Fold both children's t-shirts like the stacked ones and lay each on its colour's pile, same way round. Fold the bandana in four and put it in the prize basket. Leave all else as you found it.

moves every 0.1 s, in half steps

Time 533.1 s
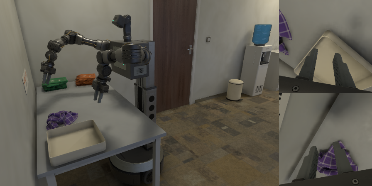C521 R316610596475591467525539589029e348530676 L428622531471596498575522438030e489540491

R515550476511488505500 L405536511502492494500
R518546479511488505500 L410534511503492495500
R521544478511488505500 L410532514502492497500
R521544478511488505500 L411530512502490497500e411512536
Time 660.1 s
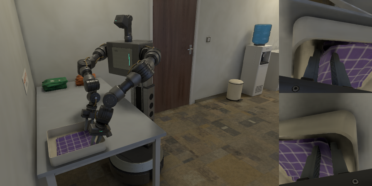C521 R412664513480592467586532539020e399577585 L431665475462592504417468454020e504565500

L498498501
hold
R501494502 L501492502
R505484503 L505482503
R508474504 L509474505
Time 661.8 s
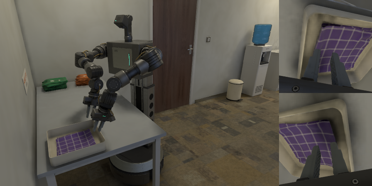C521 R417643515479592467586534539020e397563584 L436643477460592503418466454020e515550498

hold
hold
R486484527498498501540 L510486512500496500540
R473470553500494503540e439456521 L519474521503494500540e516490500
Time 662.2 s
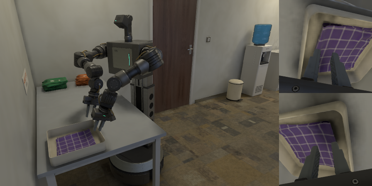C521 R416642518479592466585534540031e395562584 L437642478460592503418466453021e516550498

R461460570501492502540e429430529 L525464528504492502540e541476500
R462460574501492502528e441416529 L525462531504492502539
R461460573501494502500e441426535 L528462529503492503500
R462462571501494502500e443434538 L527466527504492502500
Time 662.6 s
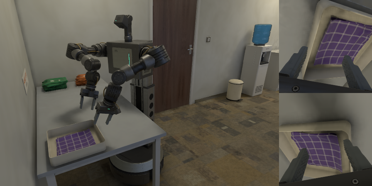C521 R409634532479591465582536544066e382548591 L443635484459591503422466448066e524545498

R461462570503492500500e447438540 L527468527504492502500
R461462573504492502500e453434543 L525466528504492502500
R461462573503494503500e454444545 L525464528503494500500
R462464571501494502540 L525466528503494500540
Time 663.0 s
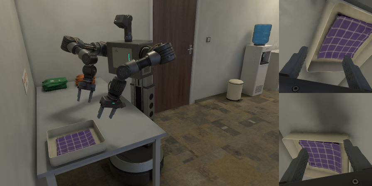C521 R401627546479591465580536548066e372537599 L448628489458591503425466443066e533541499

R454470573502492499540 L524472527506492501540
R448480575500490497540 L522480524506492501540
R442488578500490497534 L520484522504494499500
R442488581500492497500e427488582 L520484522503494500500
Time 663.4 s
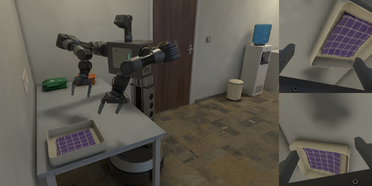C521 R391623561483592464577535553110e359533612 L452624494457590503428468439110e539539500

R443488579500492497500e431486589 L520484525504494502500
R445486578500492497500 L522484524504494502500
R445488578500492497500 L523484522504494502500
R443488576500490497500 L522484524503492500500
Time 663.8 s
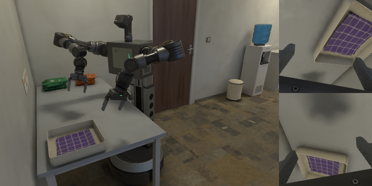C521 R382620574487592463575534557110e345531631 L456621498456590503430469435110e545539502

R442488578499490498500 L522484524503492500500
R442488581499490498500 L522484524504494499500
R443488579497492497500 L522484524506494501500
R448488573499492496500 L519484523504494502500
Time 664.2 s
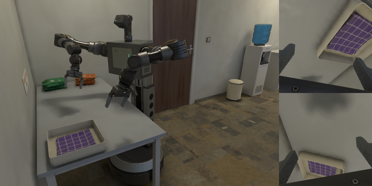C521 R371618590491591461571534561110e335534656 L460618502456590504434470431110e550538503

R466492548e485506584 L513490513
R486496521 L507496505
hold
L500504497502500499500
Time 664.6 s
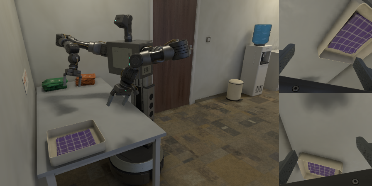C521 R366617596493592460571533563110e333535667 L462617504455589503435470430110e553538504

hold
hold
L500498503 E493498
R500500500 E473493
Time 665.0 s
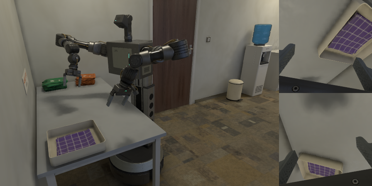C521 R366617596493592461571533563110e333535667 L462617504456590504435471430110e552538504

L502500499 E442485
E407477
E378470
E358465
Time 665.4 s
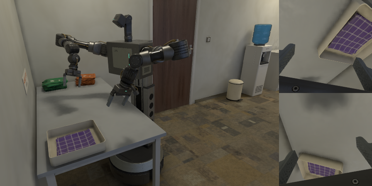C521 R366617596493592461571533563110e333535667 L462617504456590504435471430110e553538504

E350463
E355465
E374469
E403476
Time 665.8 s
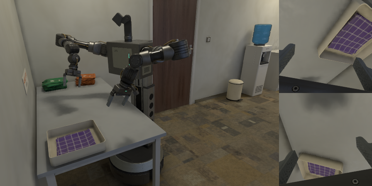C521 R366617596493592461571533563110e333535667 L462617504456590504435471430110e553538504

E440485
hold
hold
hold
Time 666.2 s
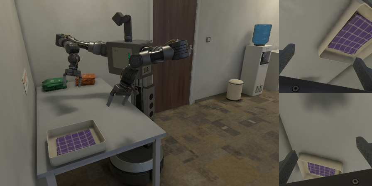C521 R366617596493592461571533563110e333535667 L462617504456590504435471430110e553538504

hold
hold
hold
hold
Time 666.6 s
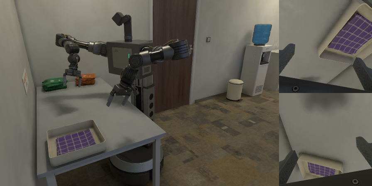C521 R366617596493592461571533563110e333535667 L462617504456590504435471430110e552538504

hold
hold
hold
